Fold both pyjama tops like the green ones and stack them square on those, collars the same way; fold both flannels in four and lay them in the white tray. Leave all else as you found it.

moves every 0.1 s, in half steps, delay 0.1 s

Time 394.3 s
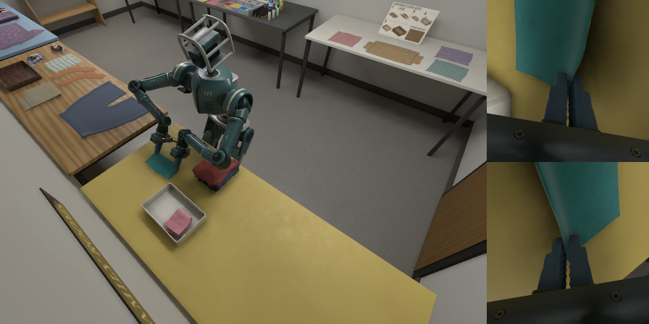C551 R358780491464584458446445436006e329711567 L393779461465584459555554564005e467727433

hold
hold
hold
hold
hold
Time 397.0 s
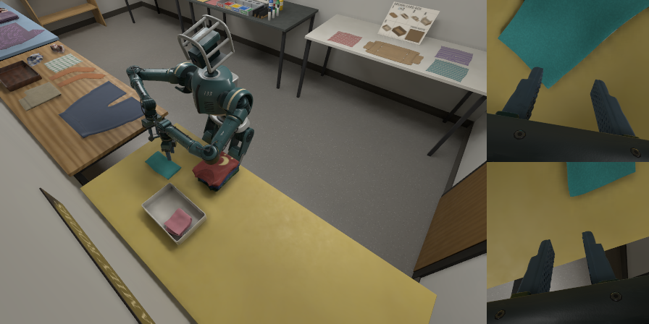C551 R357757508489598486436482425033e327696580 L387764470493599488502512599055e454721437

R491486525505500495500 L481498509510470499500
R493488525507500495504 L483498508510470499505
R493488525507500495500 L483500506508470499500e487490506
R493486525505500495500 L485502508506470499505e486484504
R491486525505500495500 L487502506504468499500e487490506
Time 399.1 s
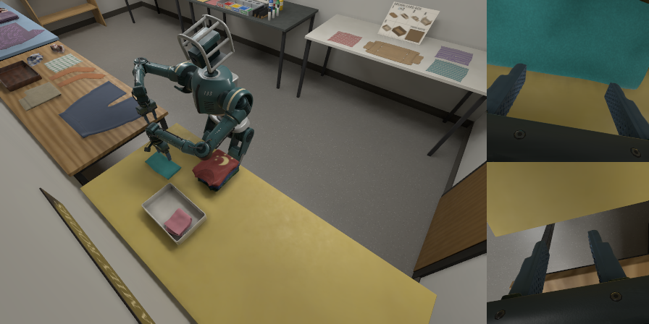C551 R351748530500600500435500424045e332694602 L375769475501600501424500565089e443725447

L497530496500498500500
L497538494500496500500
L497536494
L499534494498498502500
L499532494498496502500
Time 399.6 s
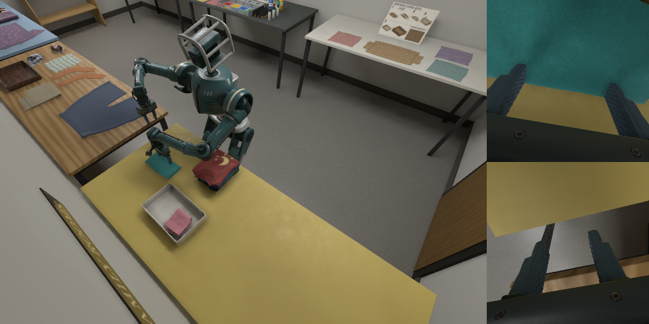C551 R351748530500600500435500424045e332694602 L375777474500600500423500563089e444728448

L499522496
hold
L500500500500500500497
hold
hold
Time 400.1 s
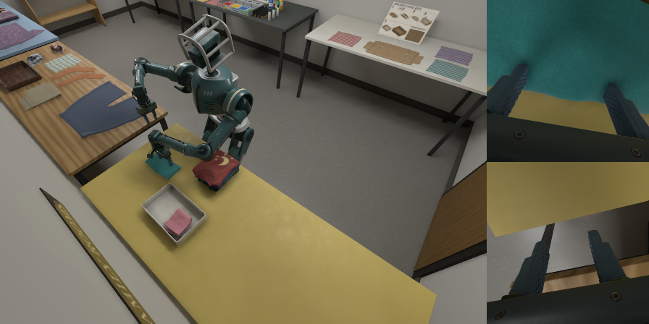C551 R351748530500600500435500424045e332694602 L375781474500600500422500562086e445730448

hold
L500502500
L500506500
L500508500500500500503
hold
L500506500
L500508500
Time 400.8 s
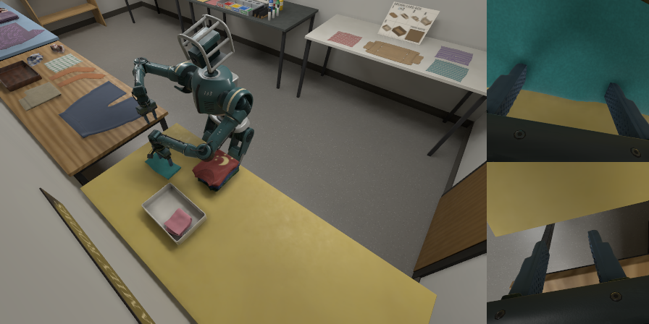C551 R351748530500600500435500424045e332694602 L375781474500600500422500562088e445730448

L500508500500500500494
L500508500
hold
hold
L500510500500500500495
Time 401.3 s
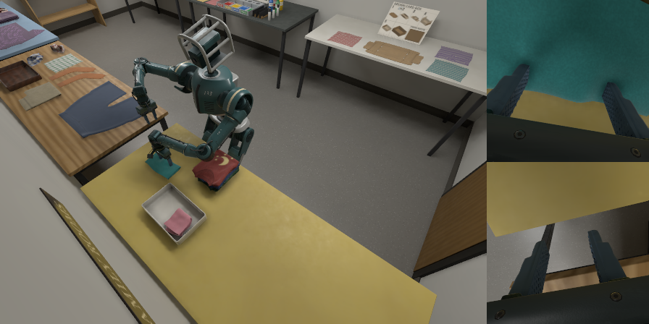C551 R351748530500600500435500424045e332694602 L374781474499600500422500562083e445730448

hold
hold
L502508500
L502508500502500498494
hold
L500510500500500500500
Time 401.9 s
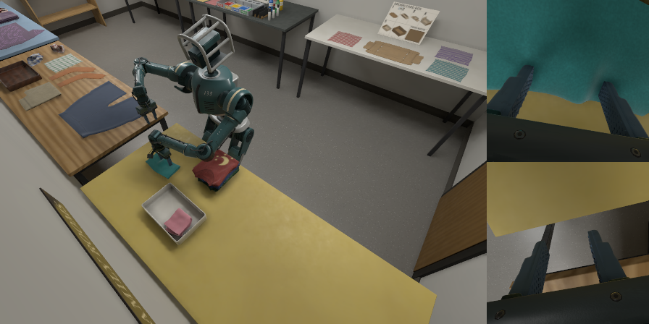C551 R351748530500600500435500424045e332694602 L374781474500600500422500562073e445730448

hold
L500508500500500500495
hold
hold
L502510500
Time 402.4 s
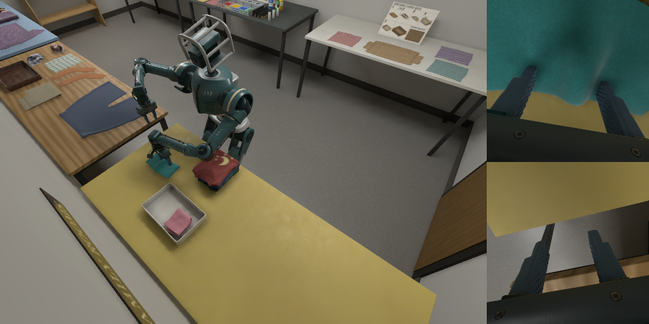C551 R351748530500600500435500424045e332694602 L374781474500600499422500562068e445730448

L502510500502500500495
hold
hold
hold
L500508500500500498495
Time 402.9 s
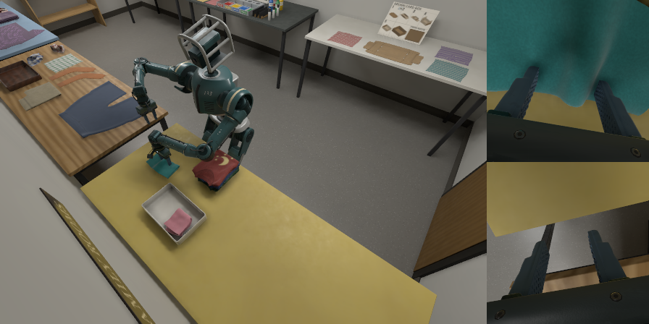C551 R351748530500600500435500424045e332694602 L374781474499600500422500562063e445730448

hold
L502510500
hold
L502510500500500500494
hold
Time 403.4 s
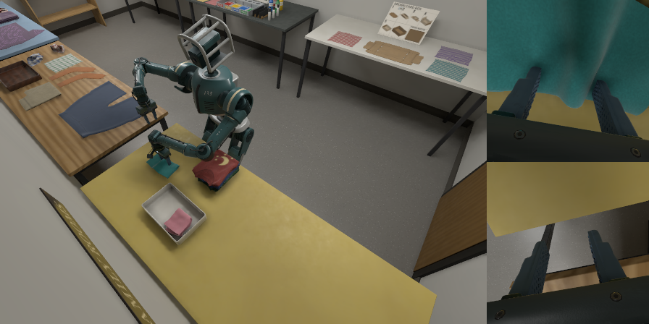C551 R351748530500600500435500424045e332694602 L374781474500600500422500563055e445730449

hold
hold
L502510500500498500495
hold
hold
hold
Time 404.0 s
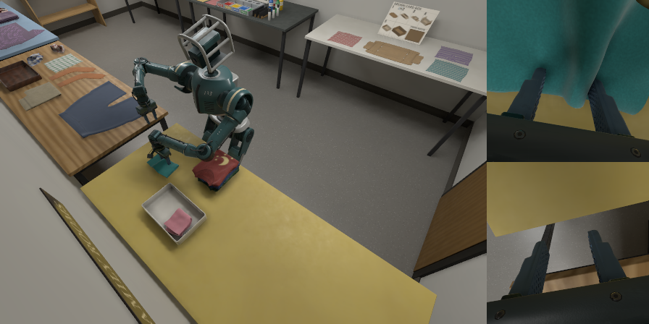C551 R351748530500600500435500424045e332694602 L374781474499600499422500562049e445730448

L502508500502500498494
hold
L500510500
L500510500500500500500
L500510500500500500495
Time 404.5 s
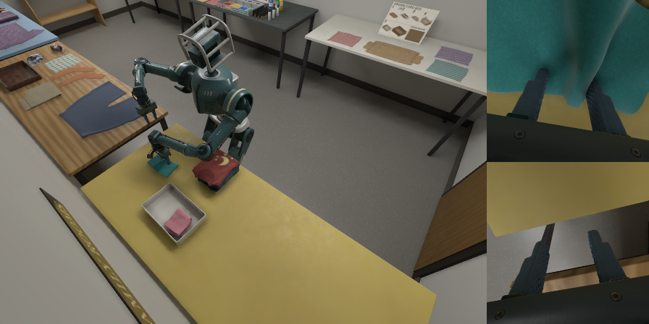C551 R351748530500600500435500424045e332694602 L374781474500600500422500562043e445730448

hold
hold
hold
L502508500500500500494
hold
L502510500
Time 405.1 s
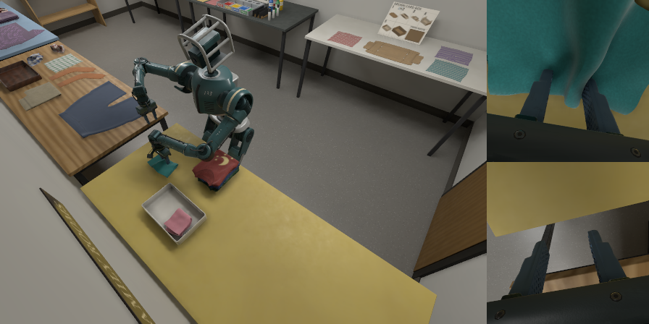C551 R351748530500600500435500424045e332694602 L374781474499600500422500562034e445730448

hold
L502510500502500498494
hold
hold
hold
L502510500500498500494
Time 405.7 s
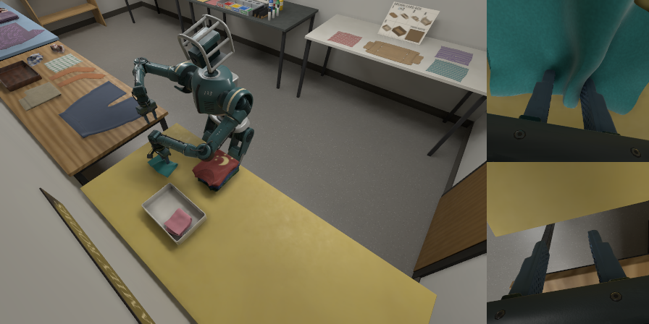C551 R351748530500600500435500424045e332694602 L374781474500600500422500563030e445730448

hold
L504510497500500498500
hold
L502510500500500498493
hold
hold
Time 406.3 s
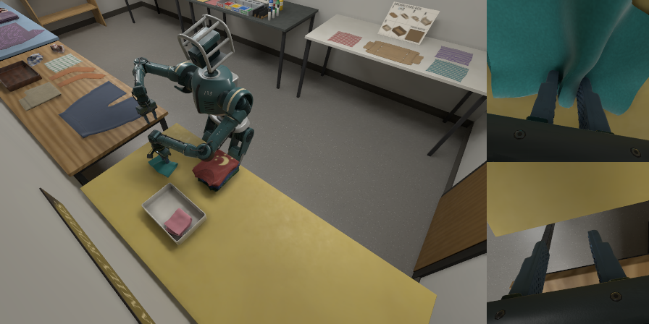C551 R351748530500600500435500424045e332694602 L374781474499600500422500562021e445730449

hold
L504510497500500498492
hold
hold
hold
L502510500500498500491
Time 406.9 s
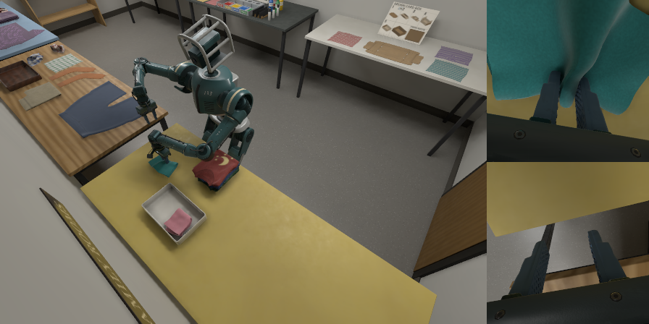C551 R351748530500600500435500424045e332694602 L374781474500600500422500563018e445730449

L502510500500498500491
L502512500500500498492
L502510500500500498492
L502510500500500498492
hold
hold
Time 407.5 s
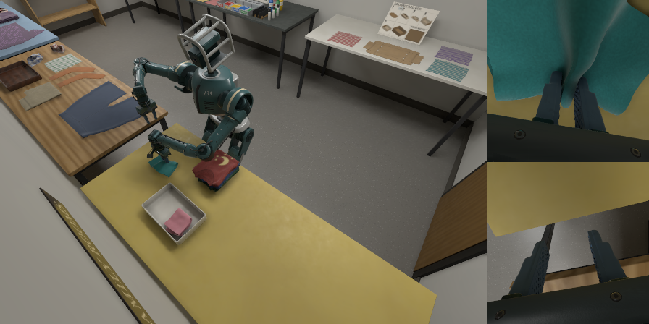C551 R351748530500600500435500424045e332694602 L374781474500600499422500562015e445730449

L502510500502500500500
hold
hold
L500492500
L502482500498500498500
L500468500498500500495
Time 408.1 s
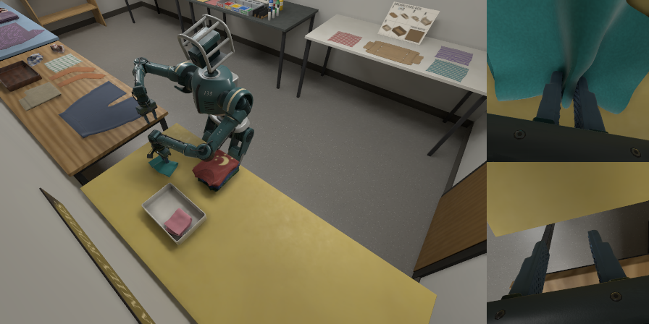C551 R351748530500600500435500424045e332694602 L374780473500600500422500562011e445730448

L500448498496502503495
L499438494497500506495
L496438488497500508500
L496444482495500509500
L495450476495500509500
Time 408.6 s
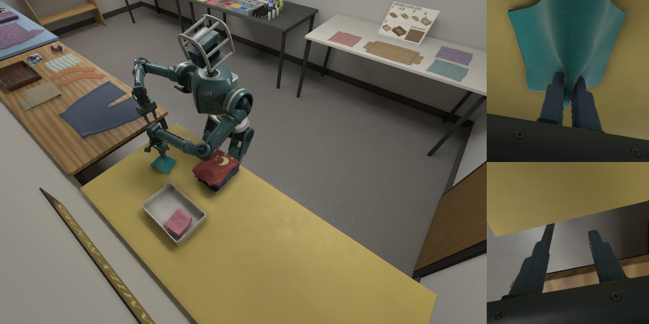C551 R351748530500600500435500424045e332694602 L374767472496600497422498562010e445725446

L494460469497500510500
L494466458499502510500
L493472448501502510500
L494476440499500510500
L495482436500500512500e531484474
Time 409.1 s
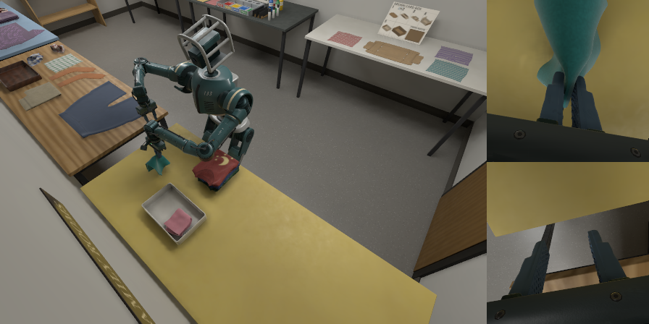C551 R351748530500600500435500424045e332694602 L372756462487599495422493563010e448720441

L495486434500502512500e529486476
L495492436501502510500
L496498440501500510500
L498500442503500510500
L500502441503502510500
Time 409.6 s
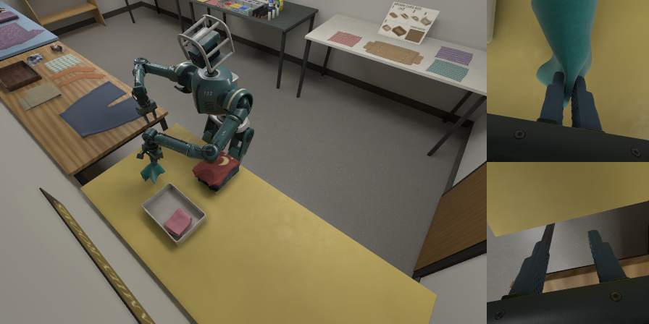C551 R351748530500600500435500424045e332694602 L371753445478597496424485563010e455718435

L500504439503502510500
L500504441503500510500
L502502453503500508500
L501502466501500506500
L500502482501500504500
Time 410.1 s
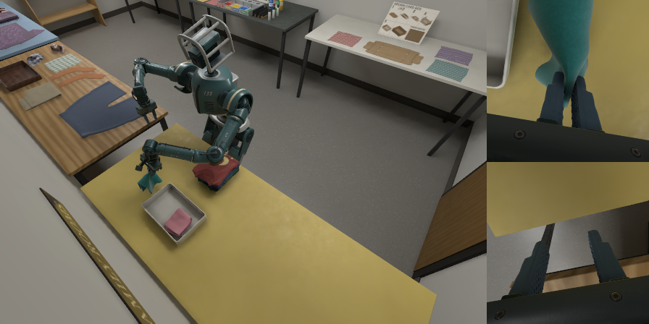C551 R351748530500600500435500424045e332694602 L371754430470595499426478563010e460719433

hold
L500500500
hold
hold
hold
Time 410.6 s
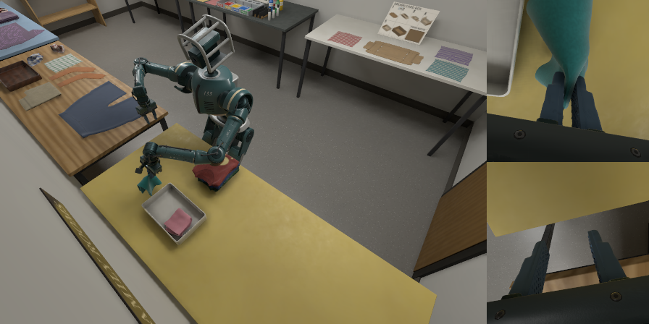C551 R351748530500600500435500424045e332694602 L371754428469595499426477563010e461719432

hold
hold
hold
hold
hold
